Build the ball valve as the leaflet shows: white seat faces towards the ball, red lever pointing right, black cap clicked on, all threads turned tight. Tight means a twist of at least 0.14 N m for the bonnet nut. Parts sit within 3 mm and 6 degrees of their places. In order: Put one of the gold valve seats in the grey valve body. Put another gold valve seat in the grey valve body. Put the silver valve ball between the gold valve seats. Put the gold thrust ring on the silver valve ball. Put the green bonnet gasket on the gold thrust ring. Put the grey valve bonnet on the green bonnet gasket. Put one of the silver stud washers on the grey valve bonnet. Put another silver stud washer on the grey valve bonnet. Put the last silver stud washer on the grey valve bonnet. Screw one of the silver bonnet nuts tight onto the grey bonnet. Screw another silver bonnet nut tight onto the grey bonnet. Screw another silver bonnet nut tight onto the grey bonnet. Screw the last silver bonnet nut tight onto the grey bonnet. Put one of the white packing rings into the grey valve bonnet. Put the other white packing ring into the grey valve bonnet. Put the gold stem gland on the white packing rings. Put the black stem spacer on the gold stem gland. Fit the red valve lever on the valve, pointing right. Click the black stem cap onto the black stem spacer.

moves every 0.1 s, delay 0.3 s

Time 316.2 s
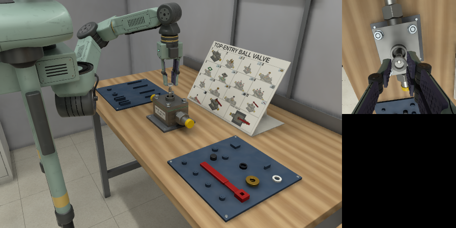C527 R502596498500600500593500536024e423561531

R500508500
R500512500
R500515500
R500517500
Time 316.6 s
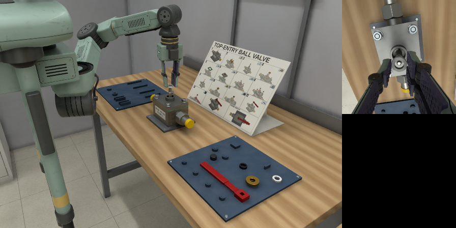C527 R502598498500600500593500536024e422562532

R499517500
R500513499
R500509500
hold
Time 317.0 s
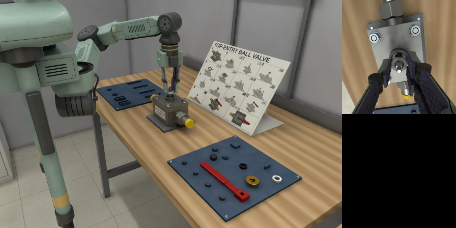C527 R502604497500600500593500536024e422564532

hold
hold
R500500500500500500507
hold
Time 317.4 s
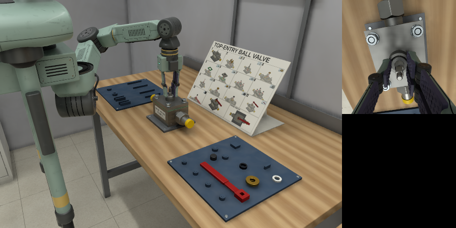C527 R502608497500600500593500536024e421566533

hold
hold
hold
hold
R500493499
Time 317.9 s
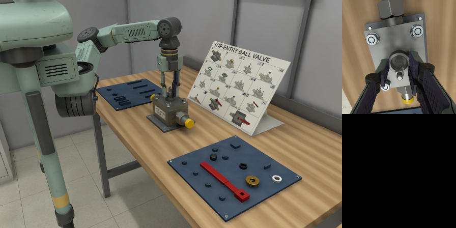C527 R502608497500600500593500536032e421566533

R501487498500500500503e505497499
R506486492e512493498
R514489484e519489497
R524492472e534485494
R533496460e547483491
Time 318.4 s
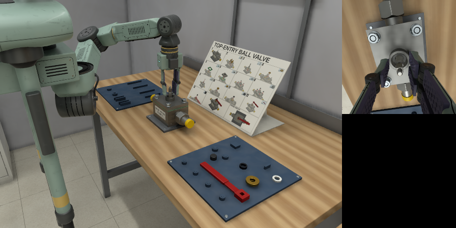C527 R502605497500600500593500536032e422565533

R537501455e552484487
R538504452e554487484
R538506453e553489480
R539506454e553492477
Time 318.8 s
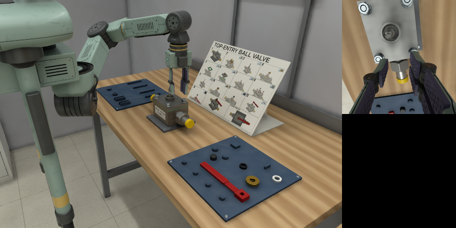C527 R512601486500600500593500536034e436559530

R538507454e551495474
R539508452e551497470
R539508453e548500468
R538508454e546502465
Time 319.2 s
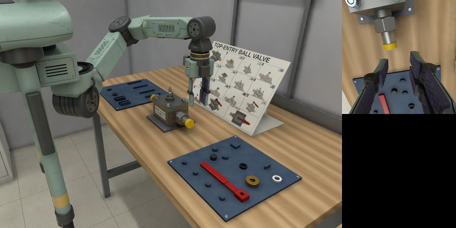C527 R529603465499600500593501536034e460554522

R539509453e545505462
R539510453
R538511454
R539512454
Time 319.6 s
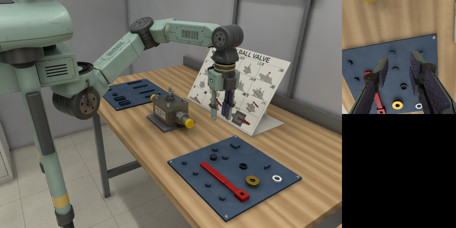C527 R546607444499600500593501536034e482553507

R539513454
R538515454
R534519459
R530523465
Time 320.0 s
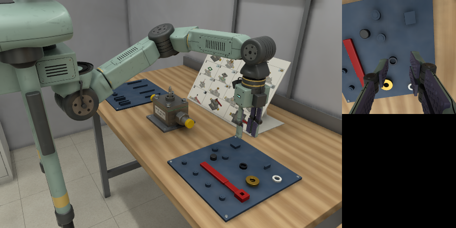C527 R562611424499600500593501536034e499557488

R521525478
R511523489
R505519497
R502516500
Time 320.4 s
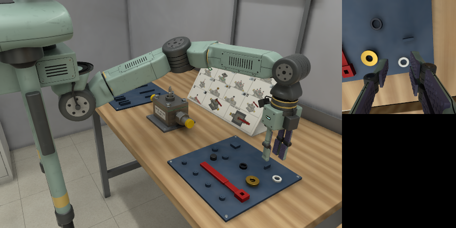C527 R577619406499600500593501536034e511564466

R500510500
hold
hold
hold
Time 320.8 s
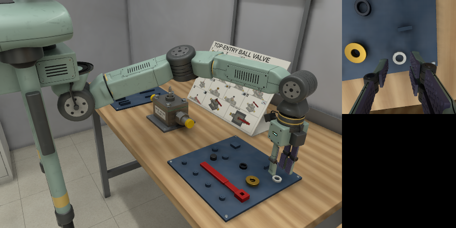C527 R580627402500600500593500536034e513569463

R501505501
R501509501
R500511501
R500508500
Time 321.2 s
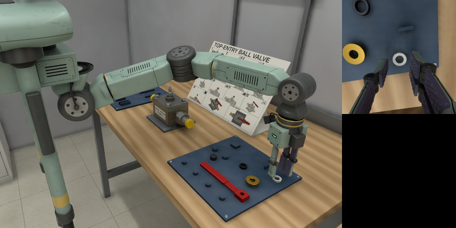C527 R580628402500600500593500536034e513569463

R500506500
R500504500
hold
hold
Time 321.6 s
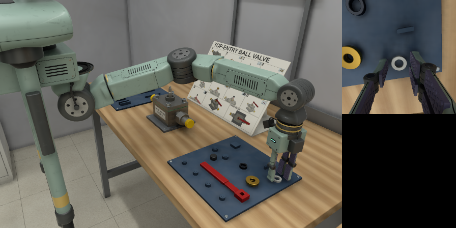C527 R580632403500600500593500536034e513571464

R500500500500500500488
hold
hold
hold
hold
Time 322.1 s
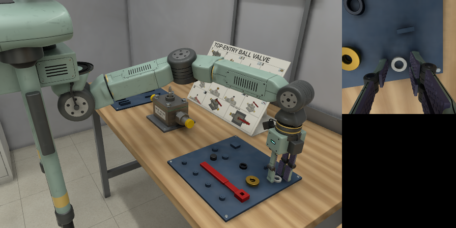C527 R580633403500600500593500536034e513571464

hold
R499490501
R498480503
R492472510
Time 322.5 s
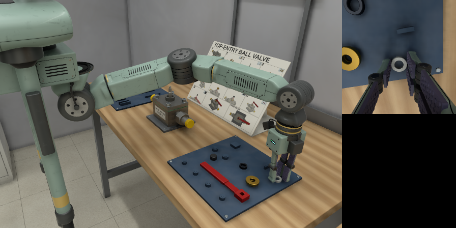C527 R580633403500600500593500536025e513571464

R485468519
R475469530
R468472538e478483546
R465476544e473484549
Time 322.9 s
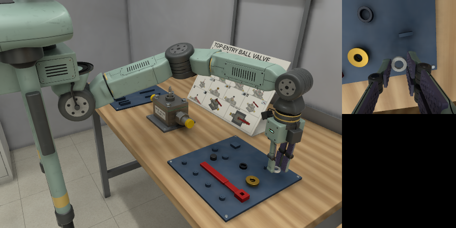C527 R578624406500600500593500536025e512567466

R463479546
R463482545
R463483545
R463484545
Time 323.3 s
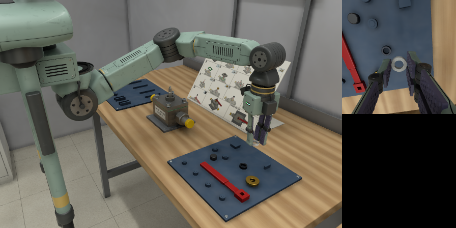C527 R564612423501600500593499536025e502559484

R463484546e459494537
R462484547e456497536
R462485547e454498533
R462485546e453499529
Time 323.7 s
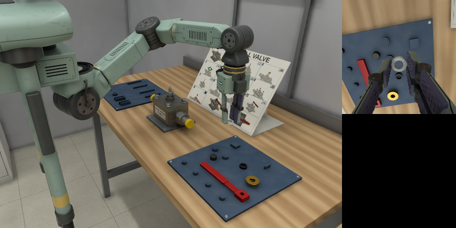C527 R548605442501600500593499536025e485552503

R462485547e451502527
R462487546e452504523
R463487546e451506520
R462488548e450509517
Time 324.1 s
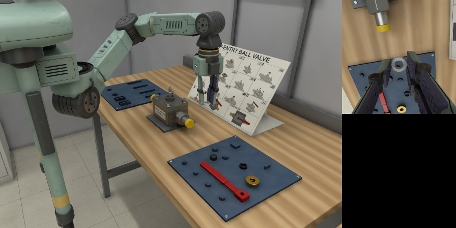C527 R531598462501600500593499536025e465551518

R462489547e451511514
R463493545e454514512
R468498539
R478504527
